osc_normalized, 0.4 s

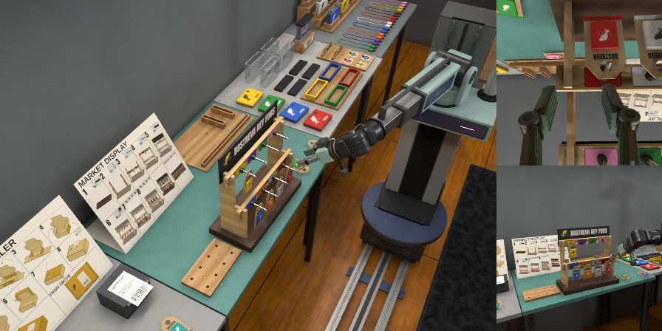R 674 -340 991, -4 -77 -63, 100 -4 -2, 48. Base. Camera 1893 95 2148, -64 -35 -68, -48 88 0

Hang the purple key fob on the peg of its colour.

[-0.591, -0.065, -0.158, 0.333, -0.012, 0.003, 0.00, 0.000, 0.000, 0.000]
